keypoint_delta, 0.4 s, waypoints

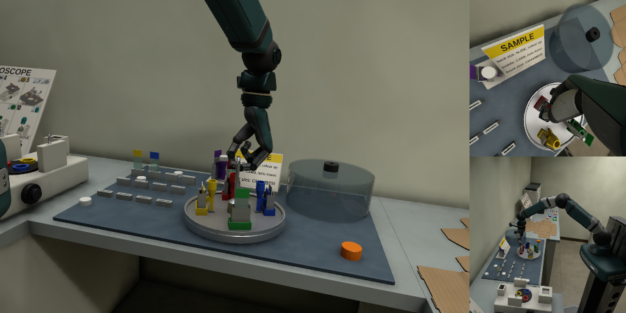R 11 210 712, -63 78 -6, 78 63 0, 0, tips 18 45 118, 20 42 64, 5 44 117. Base. Camera 313, 2 26 97, 100 -7 0

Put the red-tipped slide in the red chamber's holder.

R500505500500500500500500500t498498501i500500500m500501501 B500500500
